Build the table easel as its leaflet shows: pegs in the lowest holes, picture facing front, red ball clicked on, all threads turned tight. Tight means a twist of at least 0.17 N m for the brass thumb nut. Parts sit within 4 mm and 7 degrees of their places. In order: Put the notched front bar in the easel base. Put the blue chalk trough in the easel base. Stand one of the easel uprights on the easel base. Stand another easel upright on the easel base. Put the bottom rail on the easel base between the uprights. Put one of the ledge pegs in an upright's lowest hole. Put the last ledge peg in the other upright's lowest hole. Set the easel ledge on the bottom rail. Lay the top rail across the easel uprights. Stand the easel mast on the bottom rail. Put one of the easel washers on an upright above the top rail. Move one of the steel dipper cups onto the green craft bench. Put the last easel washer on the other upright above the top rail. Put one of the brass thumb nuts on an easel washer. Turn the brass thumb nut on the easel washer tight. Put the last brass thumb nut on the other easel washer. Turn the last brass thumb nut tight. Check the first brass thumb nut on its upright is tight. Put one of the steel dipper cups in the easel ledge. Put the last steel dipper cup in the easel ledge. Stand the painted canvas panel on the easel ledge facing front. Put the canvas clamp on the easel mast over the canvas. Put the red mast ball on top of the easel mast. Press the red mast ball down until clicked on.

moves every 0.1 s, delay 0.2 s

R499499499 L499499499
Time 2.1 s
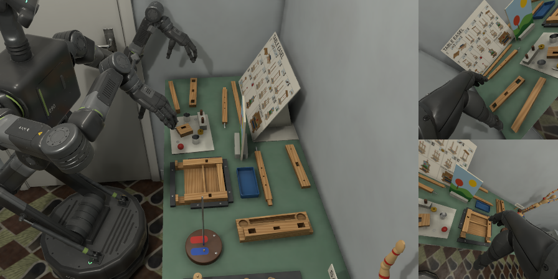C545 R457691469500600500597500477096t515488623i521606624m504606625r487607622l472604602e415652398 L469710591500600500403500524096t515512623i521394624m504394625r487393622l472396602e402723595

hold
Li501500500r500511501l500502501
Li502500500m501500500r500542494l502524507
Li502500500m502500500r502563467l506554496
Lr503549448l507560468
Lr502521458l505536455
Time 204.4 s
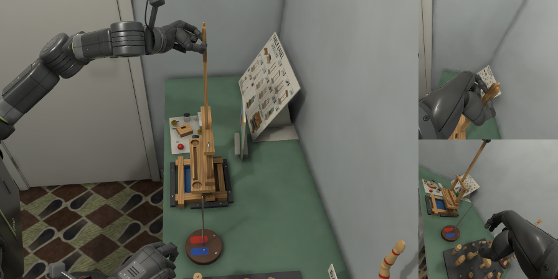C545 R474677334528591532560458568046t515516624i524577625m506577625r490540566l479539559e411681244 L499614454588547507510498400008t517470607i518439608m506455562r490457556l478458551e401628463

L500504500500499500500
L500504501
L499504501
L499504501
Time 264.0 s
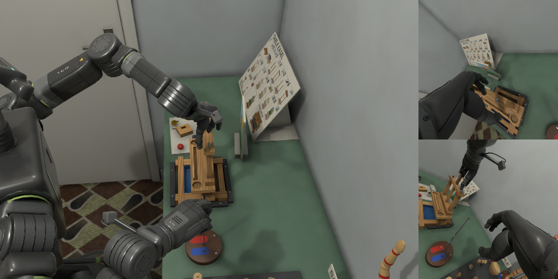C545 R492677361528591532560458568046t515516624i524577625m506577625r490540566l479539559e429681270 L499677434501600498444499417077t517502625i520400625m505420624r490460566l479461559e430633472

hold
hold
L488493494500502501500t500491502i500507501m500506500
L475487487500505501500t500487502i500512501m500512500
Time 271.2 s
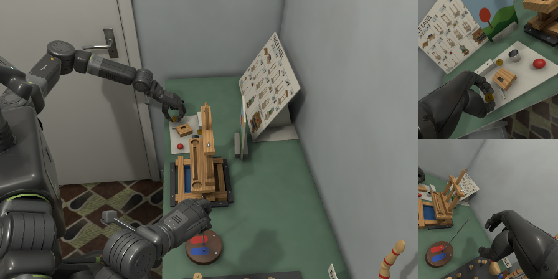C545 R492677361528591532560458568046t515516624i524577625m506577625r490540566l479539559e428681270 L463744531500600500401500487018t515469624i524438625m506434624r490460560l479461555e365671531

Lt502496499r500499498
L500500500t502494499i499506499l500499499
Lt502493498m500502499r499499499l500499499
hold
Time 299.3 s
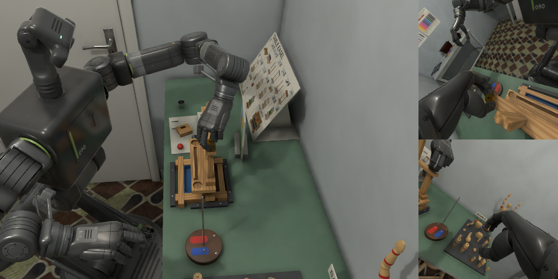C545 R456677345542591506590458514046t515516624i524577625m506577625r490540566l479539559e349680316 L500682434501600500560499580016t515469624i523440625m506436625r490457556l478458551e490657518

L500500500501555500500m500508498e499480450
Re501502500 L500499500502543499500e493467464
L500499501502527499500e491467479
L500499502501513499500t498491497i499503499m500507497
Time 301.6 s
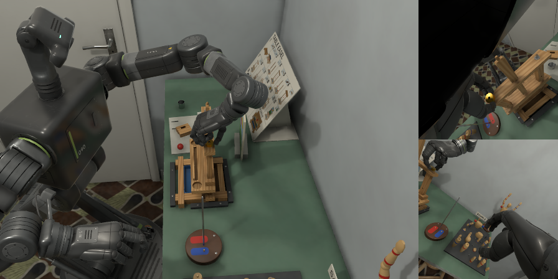C545 R456677345542591506590458514046t515516624i524577625m506577625r490540566l479539559e349681316 L501681433501600500599499488023t515472624i524437625m506432625r490457556l478458551e490645492

hold
L500500502500494500500r500500502l500500503
L499500502500483500500t500501500r500500502l500500502
L499499502499467500500r500500502e500497529
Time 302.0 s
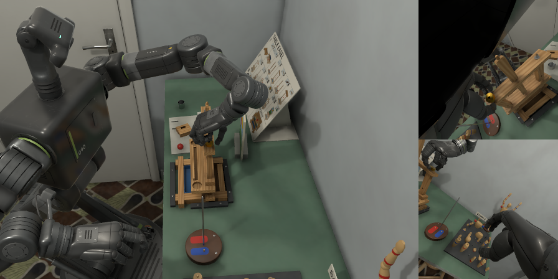C545 R456677345542591506590458514046t515516624i524577625m506577625r490540566l479539559e349681316 L501681433501600500599499488030t515475624i524431625m506430625r490459562l479461557e490645492

L499499501499453500500r500500502
L498499501499444500500l501500501e494495553
L498499501499440500500
L498498500498438500500r500501501e484487556
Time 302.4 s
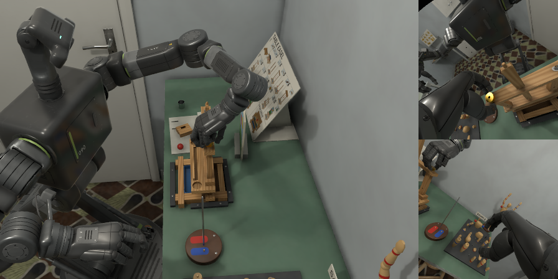C545 R456678345542591506590458514046t515516624i524577625m506577625r490540566l479539559e349681316 L500682433501600500596499526030t515476624i524430625m507430625r490459564l478461558e490644502

L498498499498438500500
L499499500498441500500r500501501e476476542
L499499500498443500500
L500499500498446499500
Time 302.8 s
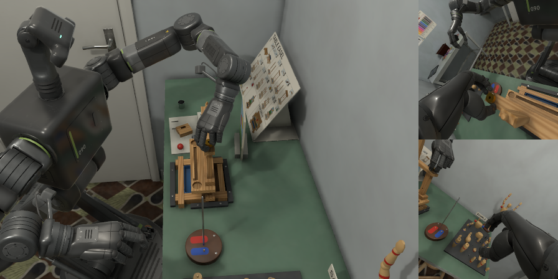C545 R456677345542591506590458514046t515516624i524577625m506577625r490540566l479539559e349681316 L500682433501600501547499588030t515476624i524430625m507430625r490460566l479461559e485640523

L499498499499450499500e472456505
L500499500499454500500e468447491
L500499500499455500500
L500499500499454500500
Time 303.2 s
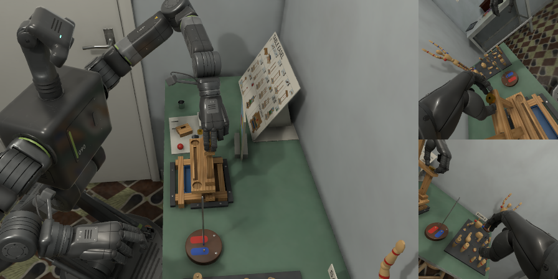C545 R456677345542591506590458514046t515516624i524577625m506577625r490540566l479539559e349681316 L500682433501600500477500597030t515476624i524430625m507430625r490460566l479461559e475627531

L500499500499453500500
L501499500499451500500e484472463
L502499500499447500500e502491464
L502500500499444500500e515504462
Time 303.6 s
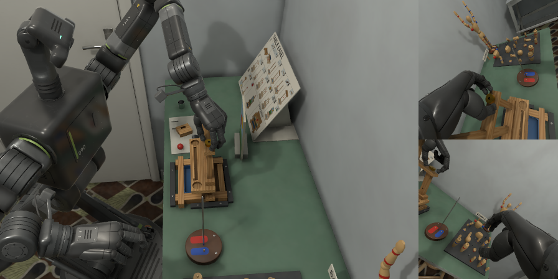C545 R456677345542591506590458514046t515516624i524577625m506577625r490540566l479539559e349681316 L499682432501600500425501567030t515476624i524430625m507430625r490460566l479461559e462607521

L502500500499441500500
L502500499499440500500e506500445
L501499499499439500500e514511448
L500500500499438501500
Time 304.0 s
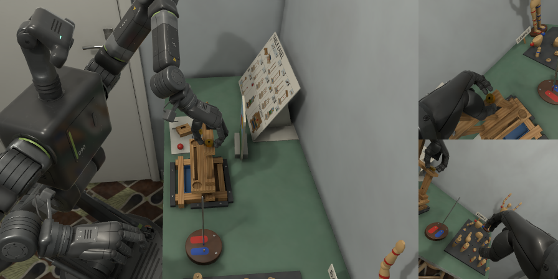C545 R456677345542591506590458514046t515516624i524577625m506577625r490540566l479539559e349681316 L500682432501600500400501499030t515476624i524430625m507430625r490460566l479461559e464605506

L500501502499438501500i500499500m500501500
L500501502499446501500
L500500501500457501500t501495499i499502500m500503499r500500499
L500499501500473501500t500499500i500502500m500501500r500499500
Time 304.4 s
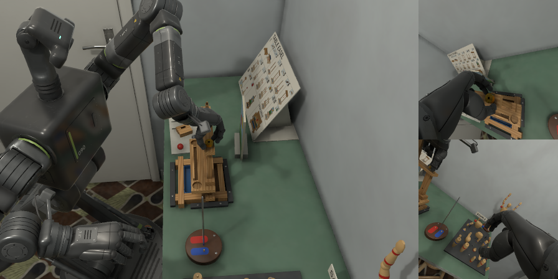C545 R456677345542591506590458514046t515516624i524577625m506577625r490540566l479539559e349681316 L500681432501600500432501427031t515476624i524430625m507431625r490460566l479461559e467608487

L500499501500487500500t500499500i499500500m500501500
Lt500494499i500502499m500504499r500500499l500500499
L500500501t501488498i499505499m499506498r500500497l500500497
Lt501492498i500504499
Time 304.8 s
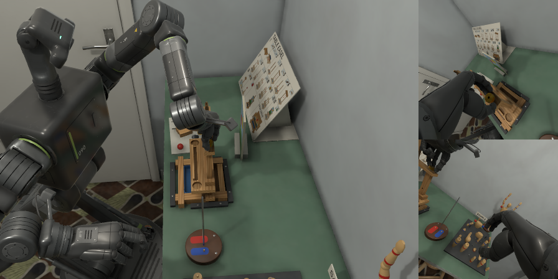C545 R456677345542591506590458514046t515516624i524577625m506577625r490540566l479539559e349681316 L500681432501600500469501405027t515474624i524431625m507432625r490459566l479461559e468611479

Lt501493498i500503499m500505498r500500497l501500497
L500500501500507500500i500501500r500500497
L500500502500518500500t500493498i500502500m500507498l501499498
L500499503500534500500r500500497l500500498
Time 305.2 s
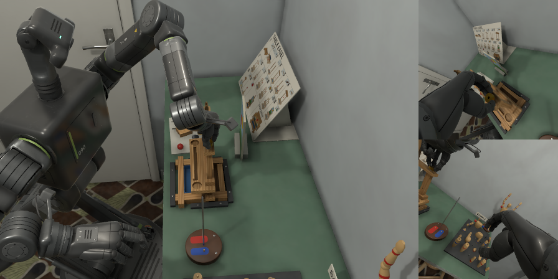C545 R456677345542591506590458514046t515516624i524577625m506577625r490540566l479539559e349681316 L500681432501600500469501405018t516468623i523436624m506435624r490460563l479461556e468612479

L499499503500549501500i500503500l500500498e498490534
L499500503500558501500t498492498m500507498r500499497l500500498e507500548
L498499503500560500500l500499498
L499500502500560500500t498491498i499503499m500507498
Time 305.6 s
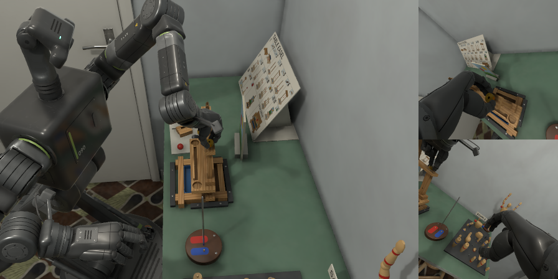C545 R456677345542591506590458514046t515516624i524577625m506577625r490540566l479539559e349681316 L500681432501600500434501425017t517468623i523437624m506435624r490460559l479460553e468609487

L499500502501560500500t498490498r499499499l500499499
L500500502501560500500
L500500502500561500500e508531558
L500500502500558500500m500508498r500499499
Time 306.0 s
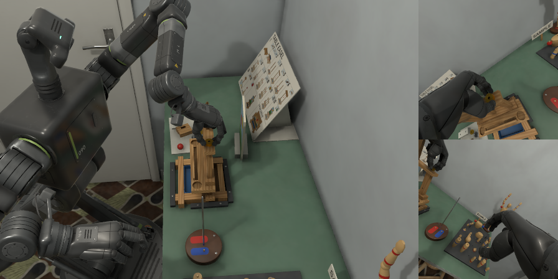C545 R456677345542591506590458514046t515516624i524577625m506577625r490540566l479539559e349681316 L500681433500600500400500497016t516468623i523437624m506436625r490459557l479459552e472614509

L501500502500553500500
L501500502500549500500
L502500501500549501500e513541519
L502500501500549501500e519551509
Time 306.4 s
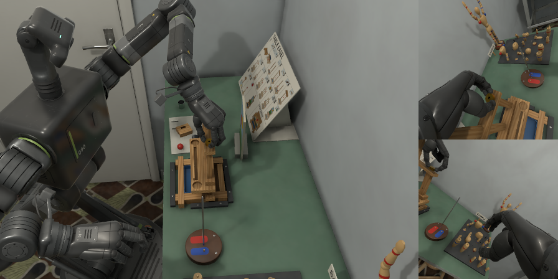C545 R456677345542591506590458514046t515516624i524577625m506577625r490540566l479539559e349681316 L499681433501600501427500568016t516468624i523437624m506436625r490458556l478459551e475626529

L502501502500551500500e524559496
L502501502500554500500e525554484
L502501502501558500500
L501501501501560500500
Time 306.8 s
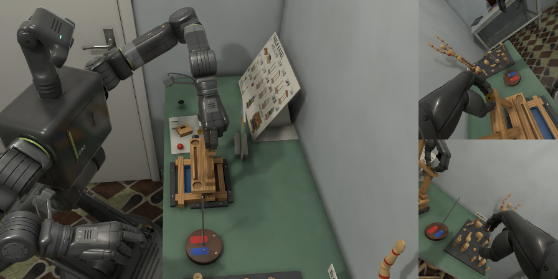C545 R456677345542591506590458514046t515516624i524577625m506577625r490540566l479539559e349681316 L500681433501600500484500599016t516468624i523437624m506436626r490458556l478459551e482644532

L500500501501561500500
L500501500501561500500e513503448
L501501500501562500500
L501500500502562500500t497490497i500502500m500508497l500499500e505491440
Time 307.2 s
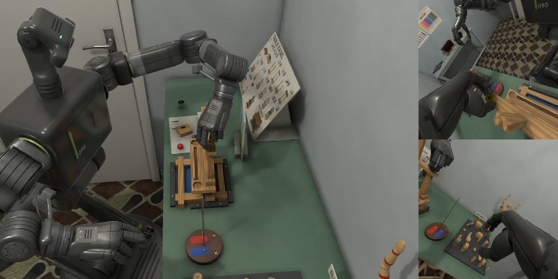C545 R456677345542591506590458514046t515516624i524577625m506577625r490540566l479539559e349681316 L500681434501600500558500581016t516468624i523437624m506436626r490458556l478459551e490656519

L500500500502555500500e500483448
Re499498500 L500500500502544499500e494468462
L500500502502529499500e492466477
Re501502500 L500500503502515499500
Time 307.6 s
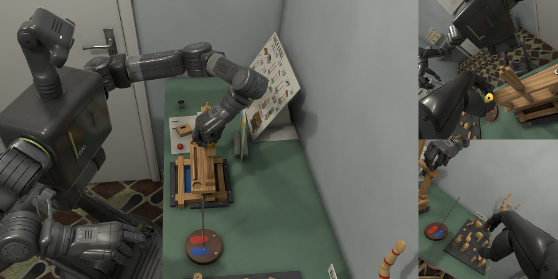C545 R456677345542591506590458514046t515516624i524577625m506577625r490540566l479539559e349681316 L501681433500600499599500515016t515468624i523438624m507436625r490457556l478458551e492654498

L500500502
hold
hold
Lt499490497
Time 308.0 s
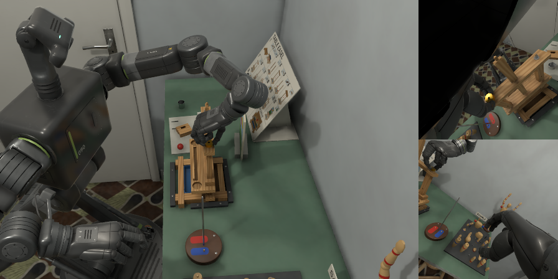C545 R456677345542591506590458514046t515516624i524577625m506577625r490540566l479539559e349681316 L500681433500600500599500488016t515468624i523438624m507436625r490457556l478458551e490645493

Lt499495499i500501500m500504499
Lt500501500i500499500m500500501
Lm500499500
Lt500501500i500498500m500498500
Lt500502500i500497500m500498499
Lt500503500i500496500m500497500
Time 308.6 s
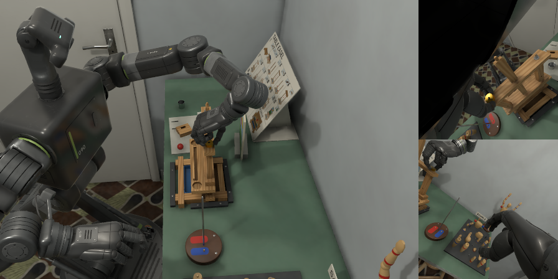C545 R456677345542591506590458514046t515516624i524577625m506577625r490540566l479539559e349681316 L501681433500600500599499488019t515470624i523437624m507435626r490457556l478458551e490645492

Lt500504500i500498500m500497500
Lt500504500i500498501m500497500r500501504l500500502
Li500498501l501502505
Lr500503504l501504504
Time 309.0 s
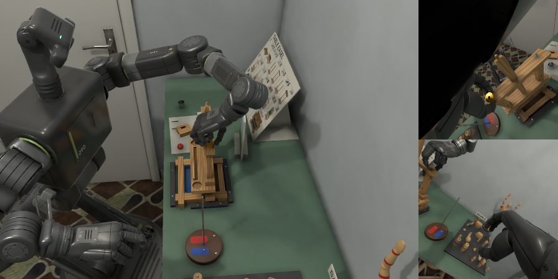C545 R456677345542591506590458514046t515516624i524577625m506577625r490540566l479539559e349681316 L501682433501600500599499488025t515473624i523433624m507431626r490457556l478458551e490645492

L500499502499492500500t500501500i501498500m499500500r500501505l501502504
L500499502499481500500r500500505l500500503e500496516
L499499502499466500500l500499503
L499499502499452500500r500500502l500500502
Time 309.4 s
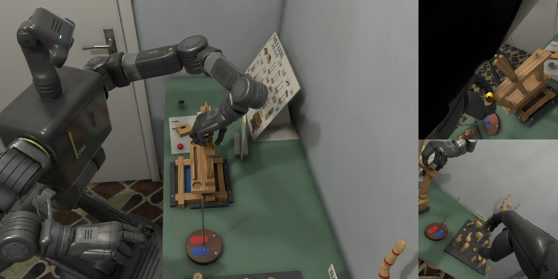C545 R456677345542591506590458514046t515516624i524577625m506577625r490540566l479539559e349681316 L501682433501600500600499491030t515475624i523431625m507430626r490460562l479461556e490645493

L498499503499443500500e494495554
L498499503499439500500
L498499502499438500500e483487556
L498499500498439500500
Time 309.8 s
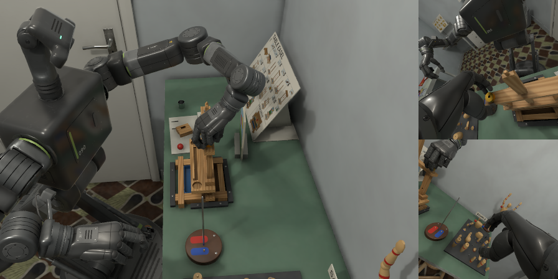C545 R456677345542591506590458514046t515516624i524577625m506577625r490540566l479539559e349681316 L501682434501600500589499546031t515476624i524430625m506430626r490460566l478461559e489644508

L498498499498441500500e475475542
L498498500498443500500
L498498500498447499500
L499499500498451499500e471455504
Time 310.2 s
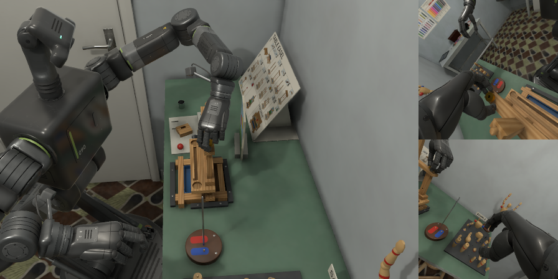C545 R456677345542591506590458514046t515516624i524577625m506577625r490540566l479539559e349681316 L500682434501600501527499596031t515476624i524430625m506430626r490460566l478461559e482638528

L499499499499454500500e468446490
L500499500499455500500
L500499500499455500500
L500499500499454500500
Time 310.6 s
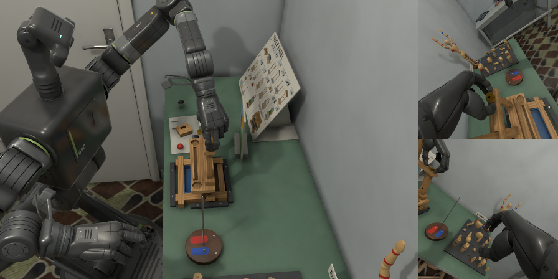C545 R456677345542591506590458514046t515516624i524577625m506577625r490540566l479539559e349681316 L499682433501600500460500592031t515476624i524430625m506430626r490460566l478461559e471621530

L501499500499451500500e487474462
L502500500499447500500e505493464
L502500499499443500500e517505461
L502500500499440500500
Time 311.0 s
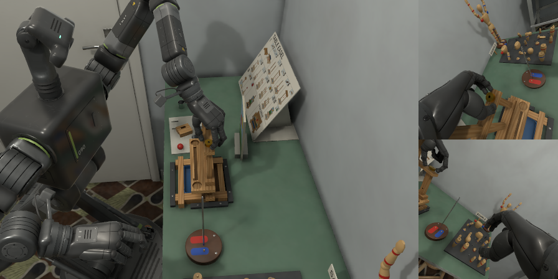C545 R456677345542591506590458514046t515516624i524577625m506577625r490540566l479539559e349681316 L499682433501600500415501552031t515476624i524430625m506430626r490460566l478461559e461605518

L501499499499439500500e507501445
L501499499499438500500e514511448
L500500500499438501500
L501501502499439501500i500501500m500502500
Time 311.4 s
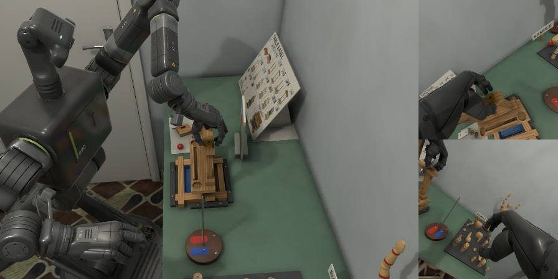C545 R456677345542591506590458514046t515516624i524577625m506577625r490540566l479539559e349681316 L500681433502600500403502477031t515476624i524430625m506430626r490460566l478461559e465605501

L501500501499447501500t500499500m500502499
L500500501500458501500t501494499i499503499m500503498r500500499l501500499
L500500501500474501500t500498500i500502500m500501500r500500501l501500501
Lt500498500i500501500m500501500r500500501l501500500
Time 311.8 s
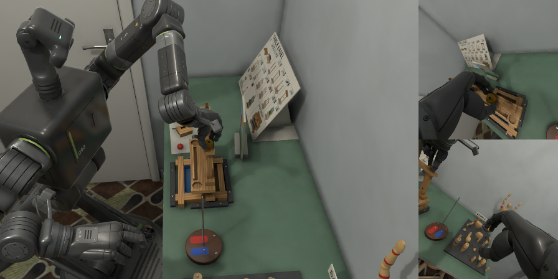C545 R456677345542591506590458514046t515516624i524577625m506577625r490540566l479539559e349681316 L500681433502600500449501414029t515475624i524431625m506431625r490460566l478461559e468610484

Lt500494499i500503500m500504500r500500498l500500498
Lt500502500i500499500m500499500r500501500l500500501
Lt500498500i500501500m500501500r500500499l500500501
Lt500494499i499503499m500503499r500499498l500500499
